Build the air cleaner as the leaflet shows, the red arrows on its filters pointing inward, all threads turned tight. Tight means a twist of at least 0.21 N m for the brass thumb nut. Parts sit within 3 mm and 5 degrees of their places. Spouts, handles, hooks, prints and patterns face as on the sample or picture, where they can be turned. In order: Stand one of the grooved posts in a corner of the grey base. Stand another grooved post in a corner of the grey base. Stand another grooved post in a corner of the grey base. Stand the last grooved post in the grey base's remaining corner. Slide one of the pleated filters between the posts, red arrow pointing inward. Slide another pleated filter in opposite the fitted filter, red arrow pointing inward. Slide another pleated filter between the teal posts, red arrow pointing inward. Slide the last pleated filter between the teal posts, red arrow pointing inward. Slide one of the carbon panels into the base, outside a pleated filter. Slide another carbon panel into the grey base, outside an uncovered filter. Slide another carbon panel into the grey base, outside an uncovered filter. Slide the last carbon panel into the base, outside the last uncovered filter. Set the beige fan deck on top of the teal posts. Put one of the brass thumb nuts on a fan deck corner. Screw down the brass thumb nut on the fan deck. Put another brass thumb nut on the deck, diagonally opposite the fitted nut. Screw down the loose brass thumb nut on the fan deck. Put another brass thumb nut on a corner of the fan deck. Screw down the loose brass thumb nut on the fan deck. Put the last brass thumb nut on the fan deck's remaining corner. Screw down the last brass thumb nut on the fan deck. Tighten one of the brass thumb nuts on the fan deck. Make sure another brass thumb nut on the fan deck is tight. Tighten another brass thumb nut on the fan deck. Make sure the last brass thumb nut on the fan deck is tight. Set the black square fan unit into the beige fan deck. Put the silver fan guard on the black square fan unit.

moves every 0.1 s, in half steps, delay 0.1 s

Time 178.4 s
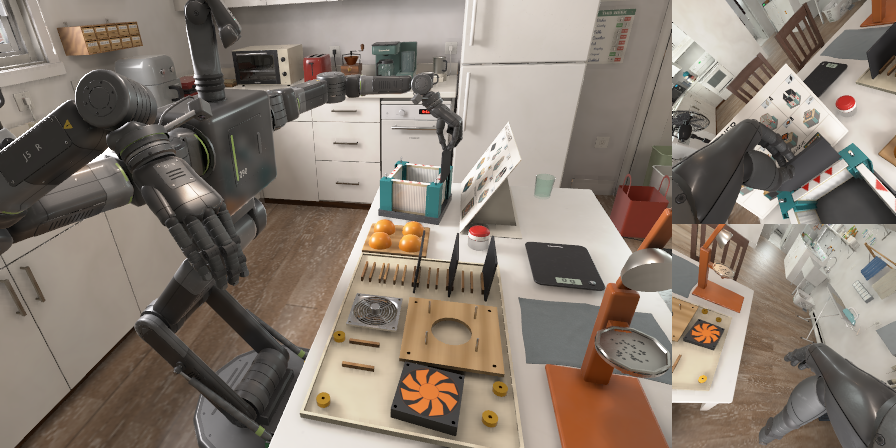C528 R455574368500600500578500437096t515488623i521606624m504606625r487607622l472604602e367564376 L590615590500600499413500549001t516463625i524446625m507447625r490457556l478458551e494566618

L501510496502500498500
L499522492504500499500
L499544494
L501560496
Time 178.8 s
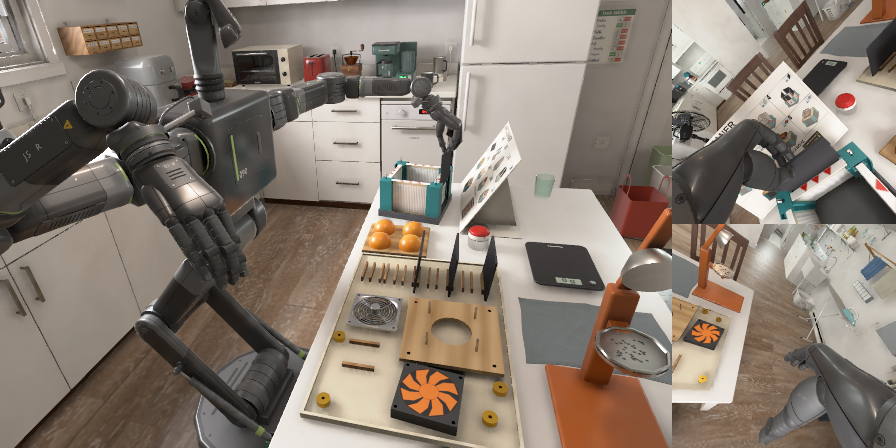C528 R454574368500600500578500437096t515488623i521606624m504606625r487607622l472604602e367564376 L590621590500600501413500549001t516463625i524446625m507447625r490457556l478458551e494567618

L502572498
L502574498
L502568500
L502554500
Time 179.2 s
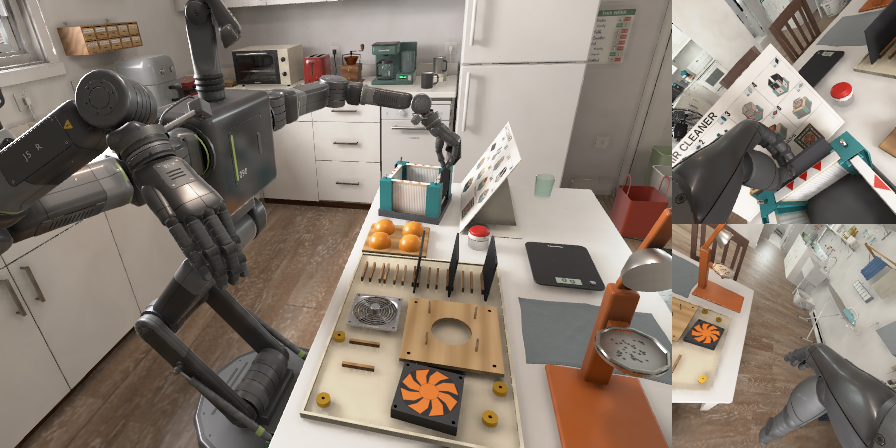C528 R455574368500600500578500437096t515488623i521606624m504606625r487607622l472604602e367564376 L590636590500600500413500549001t516463625i524446625m507447625r490457556l478458551e496570617

L502532498
L500514498
hold
hold
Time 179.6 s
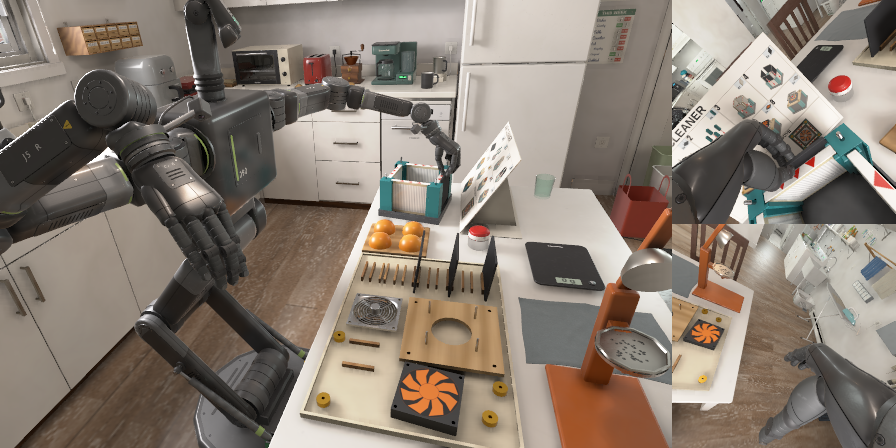C528 R454574368500600500578500437096t515488623i521606624m504606625r487607622l472604602e367564376 L590638590500600500413500549001t516463625i524446625m507447625r490457556l478458551e496571616

hold
L502500500
hold
L502500498
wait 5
Lt500490497
Lt500495498i499502499m499503498
L500504498t500501500i500499500m500499500
hold
Lt500502500i500498500m500498500
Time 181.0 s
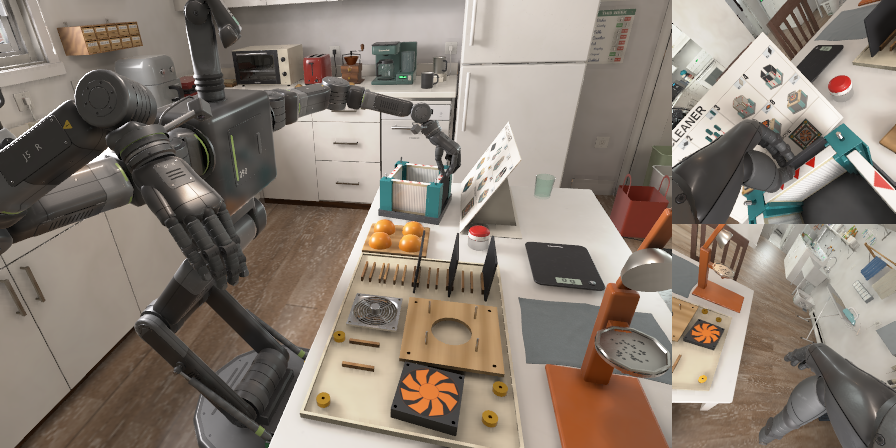C528 R454574368500600500578500437096t515488623i521606624m504606625r487607622l472604602e367564376 L590638589501600500413500549005t515464625i524444625m507445625r490457556l478458551e496571616

Lt500502500i500498500m500498500
Lt500504500i500497500m500497500
Lt500508500i500493500m500492500r500501502l500501501
Lt500509500r500502506l501502505
Lt500508500r500501504l500502504
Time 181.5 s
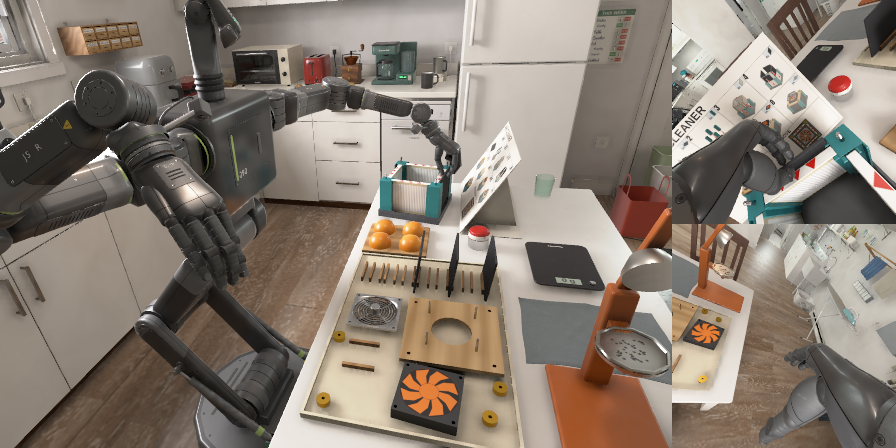C528 R454574368500600500578500437096t515488623i521606624m504606625r487607622l472604602e367564376 L590638589500600500413500549013t515468624i524439625m507440625r490458557l478459552e497571616

Lt500507500r500501503l501501506
Lr500502504
Lt500504501l501501504
Lt500502501l500500502
